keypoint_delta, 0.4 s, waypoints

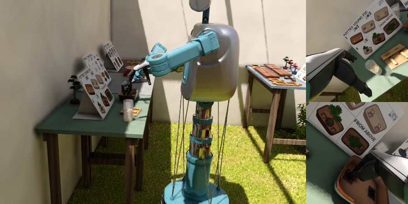R -168 634 2144, -1 100 0, -99 -1 11, 0, tips 15 43 123, 17 54 126, 6 44 70. L -62 434 1744, 0 100 0, 100 0 -5, 96, tips 15 12 123, 21 -106 124, 4 -106 125. Base. Camera 678, 1 30 95, 100 -4 0

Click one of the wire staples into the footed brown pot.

R502508501502501500502501500t501508498i501491497m500500500 L500500500 B500500500
